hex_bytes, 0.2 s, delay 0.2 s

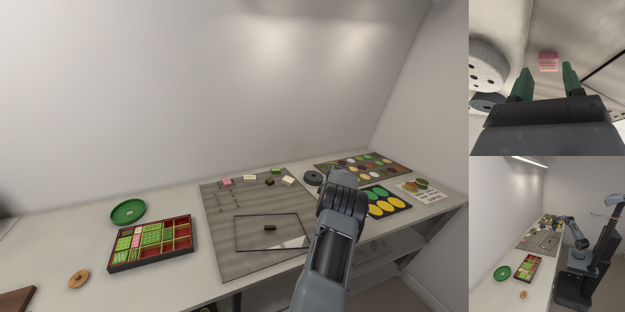R 423 619 583, 0 100 0, -68 0 -73, 51. Base. Head -18 31. Camera 691, 0 51 86, 100 0 0

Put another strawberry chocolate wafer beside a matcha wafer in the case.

8017FF88F8008018767CE800800800800800
